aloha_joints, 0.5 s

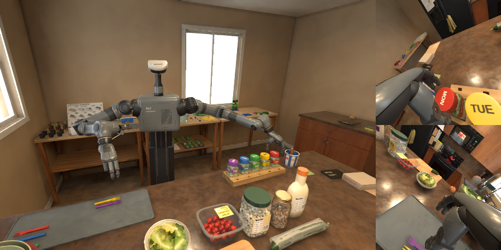R joints 17 68 -20 133 53 -70 34, 520 -216 204, 1 1 -100, 94 35 1, 70, tips 17 3 124, 27 90 125, 6 90 125, -13 40 67. L joints -43 62 40 93 52 -57 39, 280 782 147, 1 -1 -100, -53 -85 0, 70, tips 16 -3 124, 27 -90 125, 6 -90 124, -13 -40 66. Torso joints 783. Base. Camera 1322 38 701, -94 12 -32, 13 99 1
[-0.755, 1.087, 0.700, 1.629, 0.902, -1.001, 0.681, 0.73, 0.016, -0.003, 0.124, 0.027, -0.090, 0.125, 0.006, -0.090, 0.124, -0.013, -0.040, 0.066, 0.298, 1.189, -0.349, 2.318, 0.928, -1.218, 0.593, 0.73, 0.017, 0.003, 0.124, 0.027, 0.090, 0.125, 0.006, 0.090, 0.125, -0.013, 0.040, 0.067, 0.783, 0.000, 0.000, 0.000]

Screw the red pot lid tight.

[-0.363, 1.191, 0.390, 1.459, 0.607, -1.665, 1.740, 0.73, 0.016, -0.003, 0.123, 0.028, -0.090, 0.125, 0.006, -0.090, 0.124, -0.013, -0.040, 0.067, 0.301, 1.190, -0.347, 2.318, 0.932, -1.221, 0.594, 0.73, 0.017, 0.003, 0.124, 0.028, 0.089, 0.125, 0.006, 0.091, 0.125, -0.013, 0.040, 0.067, 0.781, 0.000, 0.000, 0.000]
